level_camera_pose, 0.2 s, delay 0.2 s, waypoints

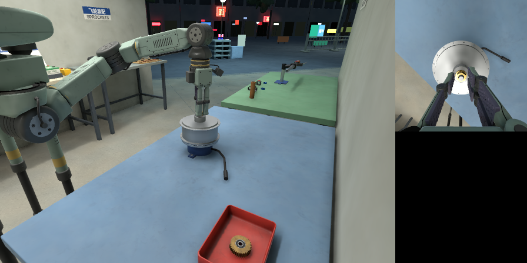R 8 262 745, 0 100 0, 38 0 -92, 28. Base. Camera 1234, 0 43 90, 100 0 0
R502565436500600500538500408028 B500500500

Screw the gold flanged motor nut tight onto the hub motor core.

R502566436500600500597500475028
